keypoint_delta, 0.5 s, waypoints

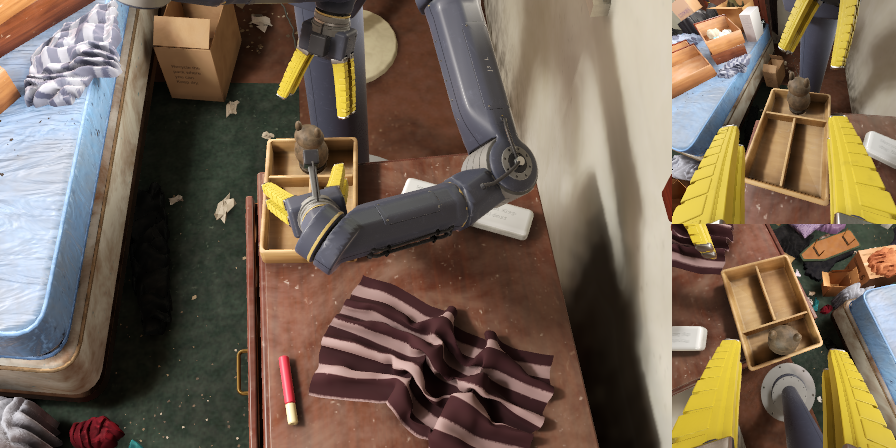R -110 1183 953, -24 84 -49, -90 0 43, 99. L -125 1171 768, -22 57 79, 96 0 27, 100. Camera 2255, -5 86 51, 100 6 0

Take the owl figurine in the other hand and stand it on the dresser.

R494519489496499503506499496 L500500500495500499504500501
